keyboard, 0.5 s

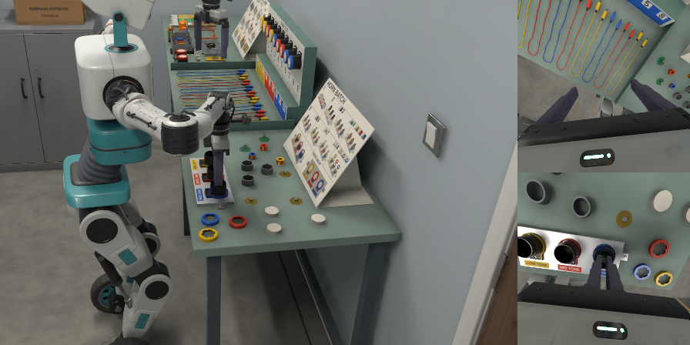R -86 875 1447, 0 100 0, 19 0 -98, 10. L -154 665 2056, 0 100 -1, 75 0 -66, 128. Base. Camera 937, 2 50 86, 100 -5 0

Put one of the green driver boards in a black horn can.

R> f11 x10
